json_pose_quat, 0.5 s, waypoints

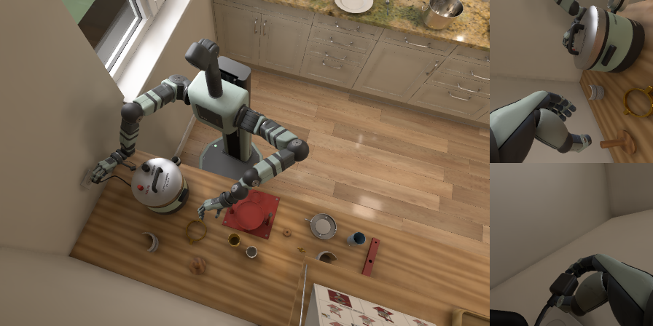R 640 -331 204, 93 -22 -30, 33 10 94, 36, tips 11 14 104, 20 63 105, 5 62 105, -8 36 47. L 547 249 284, 53 6 -85, -36 92 -16, 44, tips 13 -10 104, 18 -67 105, 3 -67 105, -10 -68 102. Base. Camera 709 510 1527, -33 -18 -93, -47 88 0
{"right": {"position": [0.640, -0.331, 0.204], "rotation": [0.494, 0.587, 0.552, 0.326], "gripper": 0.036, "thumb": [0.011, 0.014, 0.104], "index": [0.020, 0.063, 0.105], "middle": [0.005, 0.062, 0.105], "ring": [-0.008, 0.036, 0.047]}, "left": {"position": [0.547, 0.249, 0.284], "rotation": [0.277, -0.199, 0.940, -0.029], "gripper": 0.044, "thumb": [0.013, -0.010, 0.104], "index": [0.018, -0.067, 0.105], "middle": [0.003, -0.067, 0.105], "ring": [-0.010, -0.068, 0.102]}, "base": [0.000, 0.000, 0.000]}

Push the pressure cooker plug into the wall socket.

{"right": {"position": [0.641, -0.333, 0.195], "gripper": 0.021, "thumb": [0.016, 0.045, 0.095], "index": [0.018, 0.047, 0.101], "middle": [0.004, 0.047, 0.100]}, "left": {"rotation": [0.276, -0.202, 0.939, -0.030], "gripper": 0.045, "thumb": [0.013, -0.011, 0.104]}}
